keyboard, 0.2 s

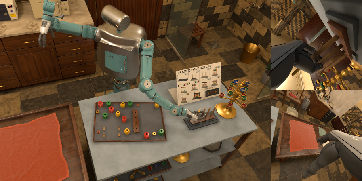R -526 966 1266, 0 100 0, -35 0 -94, 96, tips 15 -12 123, 21 106 124, 4 106 125. L 599 1360 1005, 89 2 45, -45 1 89, 7, tips 15 -35 124, 24 -57 126, 6 -57 125. Base. Camera 2281, 5 75 66, 100 -7 0

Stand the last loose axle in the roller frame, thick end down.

L> f5 x7
